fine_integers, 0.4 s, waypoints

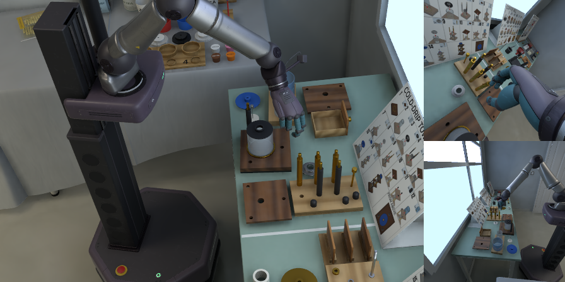R 589 -38 225, -2 -1 -100, 63 -78 -1, 27, tips 15 26 125, 24 68 126, 6 68 126, -10 40 66, -21 39 59. Base. Camera 725 -1293 1490, -21 66 -72, 97 20 -10
58882,-3786,22519,29613,10475,-329,2714,1510,2570,12481,2387,6762,12567,608,6806,12583,-1021,4011,6618,-2123,3940,5949,0,0,0

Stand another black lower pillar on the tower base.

67970,-12212,20824,28536,13207,18,2686,1525,2564,12479,2385,6769,12566,606,6812,12580,-1028,4004,6623,-2088,3945,5952,-5,0,0
